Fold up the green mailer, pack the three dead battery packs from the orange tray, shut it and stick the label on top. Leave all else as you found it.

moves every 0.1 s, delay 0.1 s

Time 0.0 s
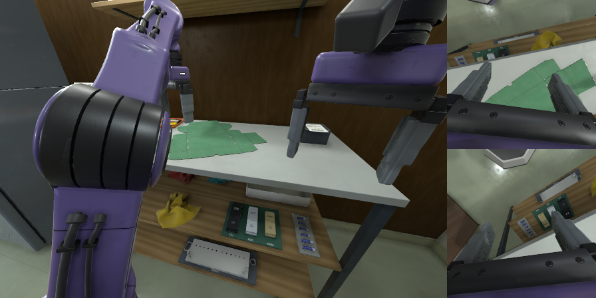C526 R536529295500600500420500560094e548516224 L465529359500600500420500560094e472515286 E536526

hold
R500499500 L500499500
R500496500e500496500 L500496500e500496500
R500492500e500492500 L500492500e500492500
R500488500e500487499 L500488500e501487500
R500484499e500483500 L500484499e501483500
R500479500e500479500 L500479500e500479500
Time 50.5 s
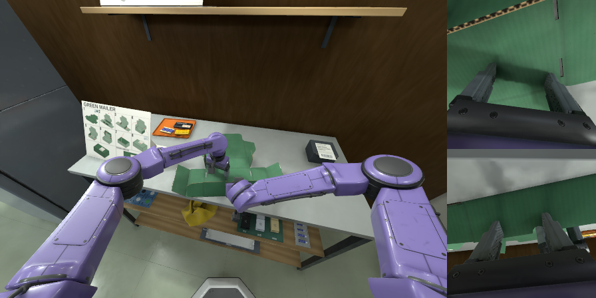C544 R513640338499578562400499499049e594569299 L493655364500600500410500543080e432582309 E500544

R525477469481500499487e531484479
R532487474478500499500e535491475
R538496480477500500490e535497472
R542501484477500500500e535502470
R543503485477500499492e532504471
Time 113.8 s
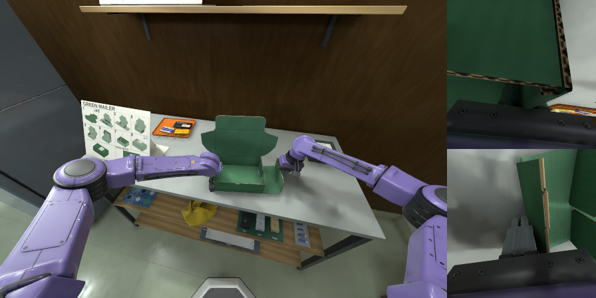C544 R567651358484599504402483508002e614579284 L486650370503583556400498508013e412579305 E500544

R489487502507499507500
R488488502508499507500
R487489502509499507500
R486489502509499507500
R485490502509499507500
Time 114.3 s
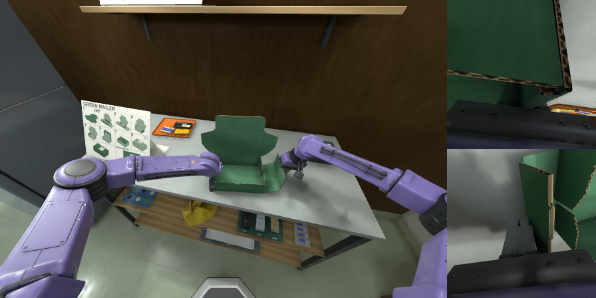C544 R565645358476596515403475505002e618578278 L486650370503583556400498507013e412579305 E500544

R485491502510498506500
R486492502510498506500
R487492502509498506500
R487491502509498506500
R488490503509498504500
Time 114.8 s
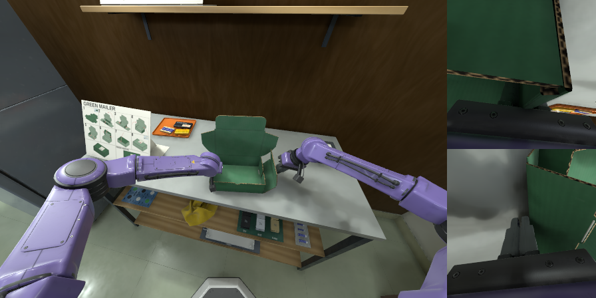C544 R559640359467590529406466498004e622578273 L486650370503583556400498507013e413579305 E500544

R489489504510498503506
R490489506509499501500
R491489507509499501514e501502497
R490489508509499500500e500504499
R491490508509500500511e500501500
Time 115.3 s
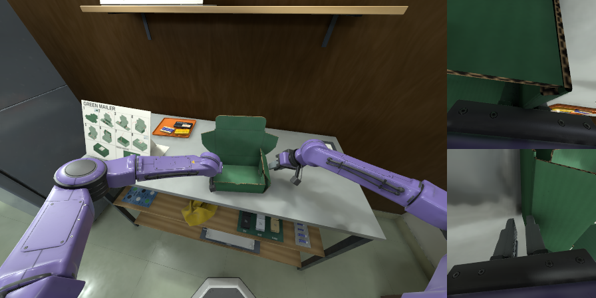C544 R554635360463583541407464491018e623578271 L486650370503583556400498507013e413579305 E500544

R491490508508500500500e500499500
R491491508508500500511e500500500
R491494509507500500500
R490499510507500500512
R489507511505500500500
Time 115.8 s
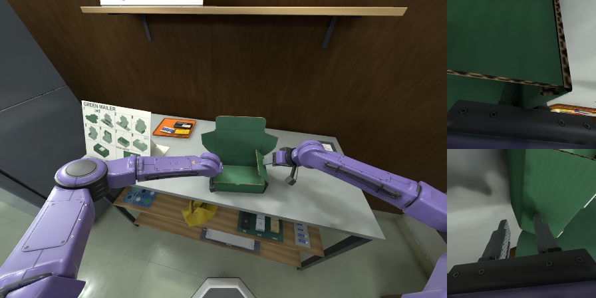C544 R550630364464577553407466486051e623579272 L486651370503583556400498507013e413579305 E500544

R486512511503500500512
R482512509
R480508506
R486505503
hold
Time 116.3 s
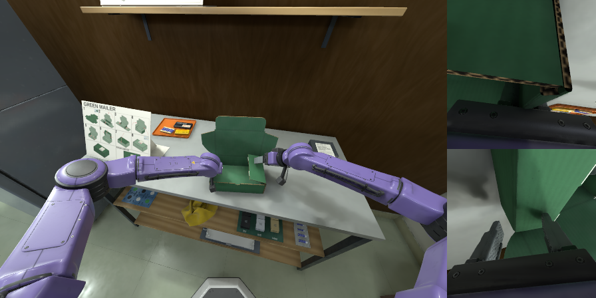C544 R543634367464575555407466485063e620581276 L486651370503583556400498507013e413579305 E500544

R499501501
R500501501
hold
R500502501500500499497
R499506501500502497500
R498510500499503495500
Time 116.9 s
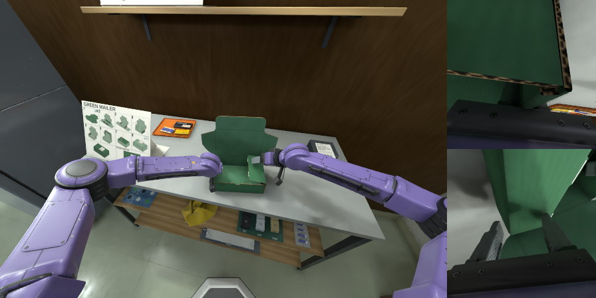C544 R541634367464575555407467485064e619581278 L487651370503583556400498507013e413579305 E500544

R498513500499504494500
R499512499499504494500
R500511499500505493500
R501511499499505493494
R502511500499505493500
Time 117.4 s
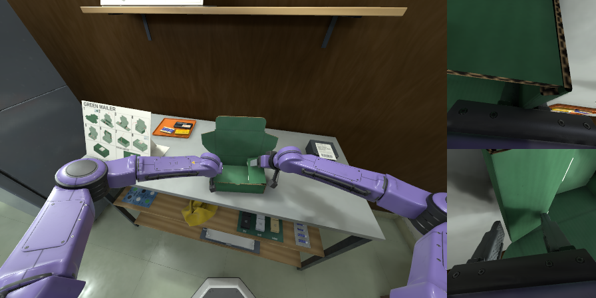C544 R540638367474578557404475490061e617581281 L487651370503583556400498507013e413579305 E500544

R502510500499505493496
R502510500499505493500
R503510499499505493495
R504510499499504493500e493504507
R504509500500504493490
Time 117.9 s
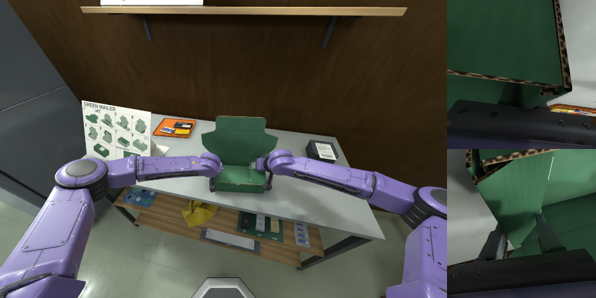C544 R541643366488581557401486499046e613581285 L487651370503583556400498507013e413579305 E500544

R505509500500504494493
R505509500500504495490
R506509500499504495494
R506509500499504495486
R506509500499503495500
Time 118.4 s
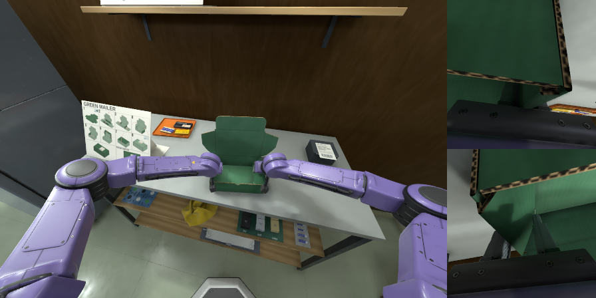C544 R543646365498582558400494505037e611582287 L487651370503583556400498507013e413579305 E500544

R508509501499503495500
R506508501499502496490
R504507501499501498490
R502505501500501499490
R501504501500501499491
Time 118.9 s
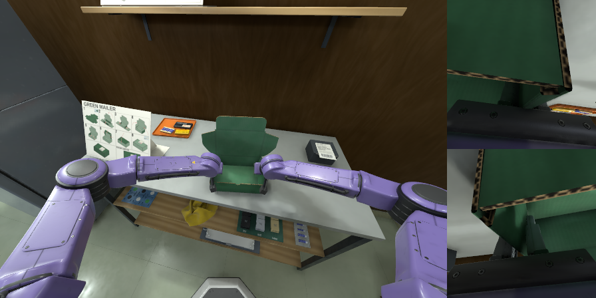C544 R545648365504582557400499508018e610582288 L487651370503583556400498507013e413579305 E500544

R501503501500501499492
R500503501500500499492
R500503502500500499493
hold
hold
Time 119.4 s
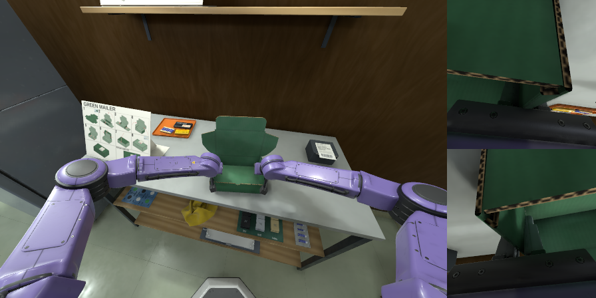C544 R545648365504582557400500508014e610582288 L487651370503583556400498507013e413579305 E500544

hold
hold
hold
hold
hold
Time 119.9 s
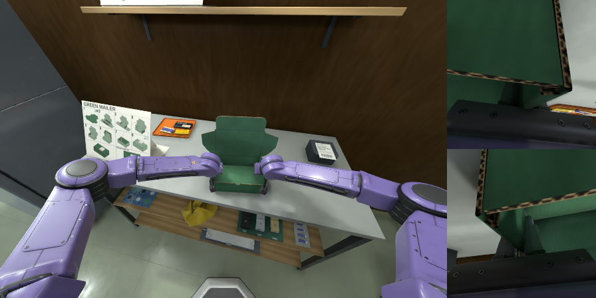C544 R545648365505582557400500508014e610582288 L487651370503583556400498507013e413579305 E500544

hold
hold
hold
R501503502499500497500
R502504502499500494507
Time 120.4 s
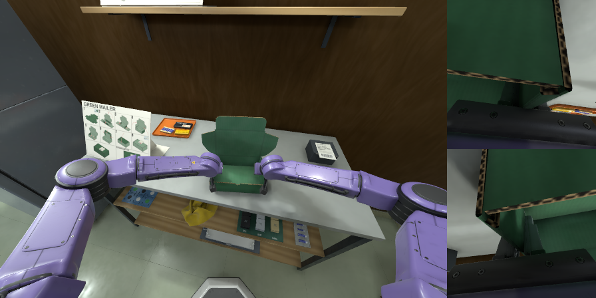C544 R545648365505582557400500508013e610582288 L487651370503583556400498507013e413579305 E500544

R504505501499500491500
R506506501499500488510
R506506501499501489500
R505504502499501491500
R505507502
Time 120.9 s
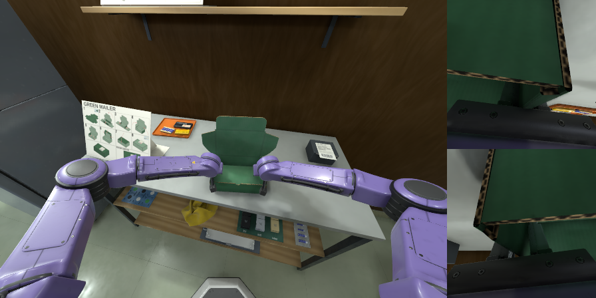C544 R546649365514581557401511508025e607582291 L487651370503583556400498508013e413579305 E500544

R504512502499500497500e498507501
R504514501499500498490
R504516501
R504518501
R504520501
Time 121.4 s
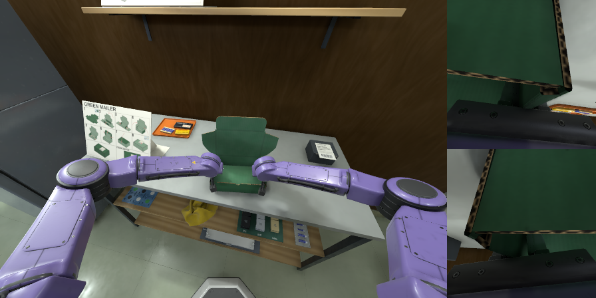C544 R547650366517581556402516508020e606583292 L487651370503583556400498507013e414580306 E500544

R504520502500500499493
hold
R504519502501500498504
hold
R504518502502500498500
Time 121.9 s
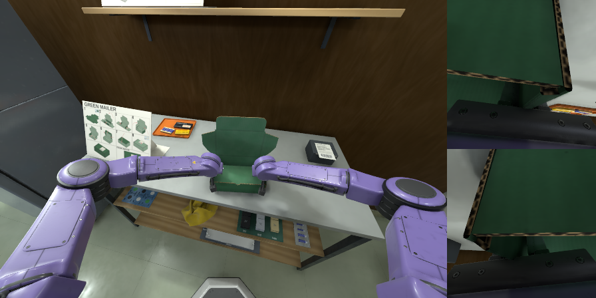C544 R547651366517582555401515508020e605583293 L487651371502583556400498507013e414580306 E500544

hold
hold
hold
hold
R503513503502500500507 L500505502502500501506
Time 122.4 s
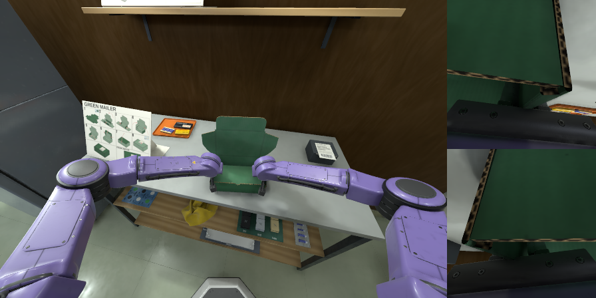C544 R547652366517582554401515508020e605583293 L487651370502583556400498507013e414580306 E500544

R502511503503500502510 L500504502502500501510
R501508503503500504500 L500503502502500500503
R501504503504500505500 L500501503502500500508
R500502503503500506500 L500500503e495502498
R500500503503500506500 L500499503502501499505
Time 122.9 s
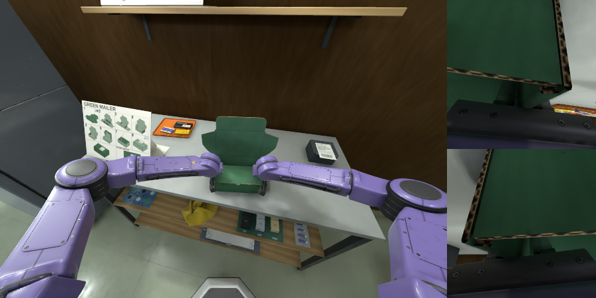C544 R546651365512583554401509508030e607583291 L487651370503583556400499507021e413579305 E500544

R500498503503500507500 L500499502501501499500
R500495502503499507500 L500497501
R499489496 L500491495
R498481489 L499482488500500500503
R497472480 L498472480
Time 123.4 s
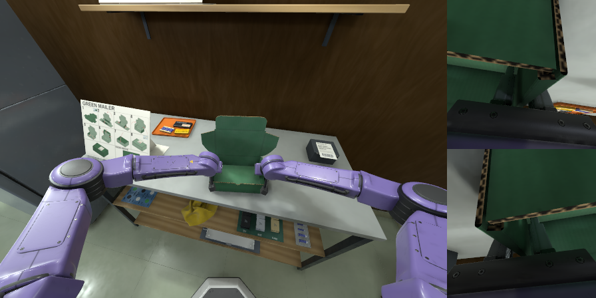C544 R545647363505582557400500508030e610581286 L486647367504582557400500508028e410577303 E500544

R497467475 L498466475e486484494
R498464474e511486489 L498464473
R500464474499500500503e512488488 L496463472
R509465474493499500500 L489461472498499500500
R518465475487498500503 L481458471495499500504
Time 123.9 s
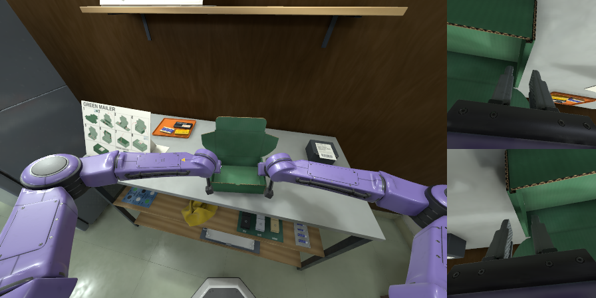C544 R545634353504582557400500508033e615577282 L485633357505582557400500508028e405572301 E500544

R526466475483498500500 L474457470493498500500
R529468476480497501503 L470456469492498501500
R530470478480497501500 L468456469491498501500e473479474
R528472480481496501500 L468456469491498501500e473482472
R523477484485497501500 L469456470491498500500e475484471
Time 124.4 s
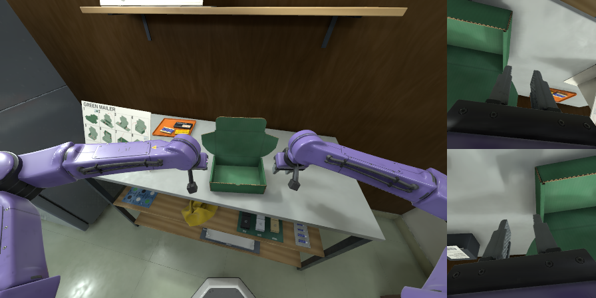C544 R557619342502594534400500503039e621570273 L473613344503587548400500506032e393560292 E500544

R517483488488498501500 L468455470491498501504e477483470
R510491493493499500500 L468455469490498501500e479484470
R504496497 L468455469490498501500e481486470
L469455470491498501500
L469456470491498501503
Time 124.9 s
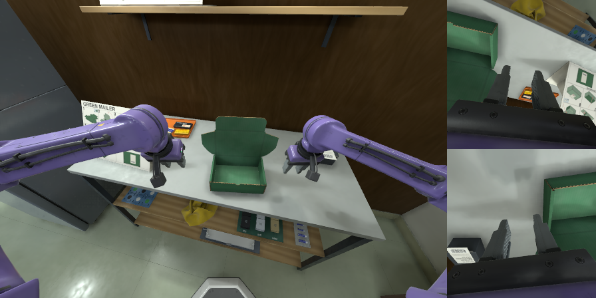C544 R562613338500598521400500501039e623568269 L457591329501593536400501503036e381552275 E500544

L470457471491499501500
L472460472492499500500
L478468478493499500500
L484477484495499500500
R500500500 L491487491496499501500
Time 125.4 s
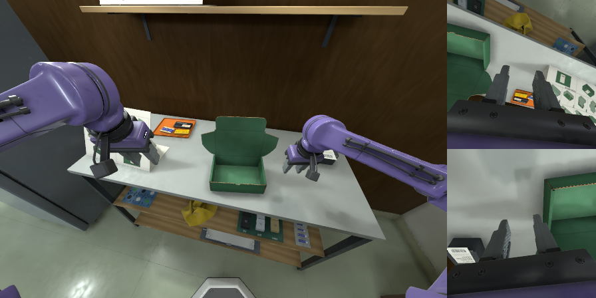C544 R562613338500598521400500501039e623568270 L446575318501596526400501501039e376549266 E500544

L496494496
hold
hold
hold
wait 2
R500499499 L500499499
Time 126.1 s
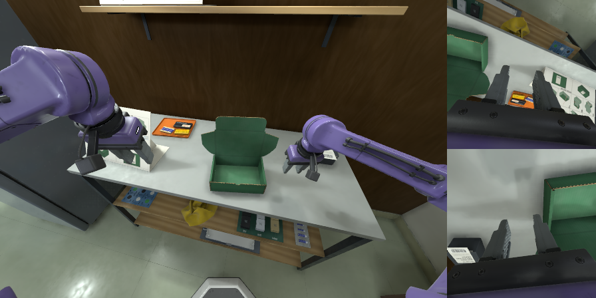C544 R562613338500598521400500501039e623568269 L445573317500597524400500501039e376547264 E500544

hold
hold
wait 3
B500500497
L500500499 B500500493
B500500487
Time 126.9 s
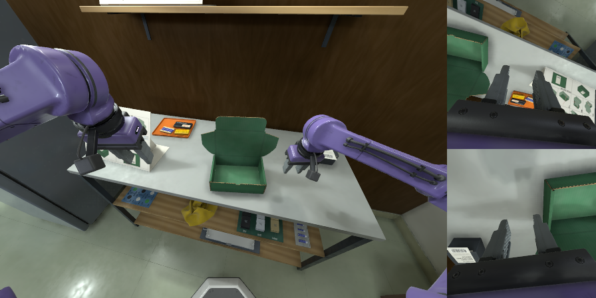C544 R562613338500598521400500501039e623568269 L445573316500597524400500501039e376547264 E500544

B500500481
B500500475
B500500470
R501500499 B500500466
B500500461
